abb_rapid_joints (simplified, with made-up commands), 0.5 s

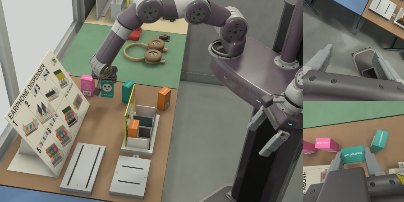R joints 28 63 11 75 129 -54 -37, 383 -516 964, -42 -48 -77, -75 66 0, 51. L joints 19 -11 18 142 57 23 80, 328 203 1164, 38 -21 -90, -48 -88 0, 94. Torso joints 849. Base. Camera 1105 651 1958, -50 -60 -63, -79 61 5
T_ROB_R: MoveAbsJ [27.7,63.0,11.5,75.4,129.4,-54.0,-36.5], v10, fine, tool0;
T_ROB_R: g_MoveTo 50.6;
T_ROB_L: MoveAbsJ [19.0,-10.9,18.2,142.2,57.4,22.6,79.9], v10, fine, tool0;
T_ROB_L: g_MoveTo 94.0;
Set_torso [848.8];
Set_base [0.0,0.0,0.0];

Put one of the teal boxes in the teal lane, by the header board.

T_ROB_R: MoveAbsJ [32.3,31.4,17.0,107.3,124.9,-33.8,-48.0], v300, fine, tool0;
T_ROB_R: g_MoveTo 48.6;
T_ROB_L: MoveAbsJ [19.0,-10.8,18.2,142.1,57.4,22.6,79.9], v10, fine, tool0;
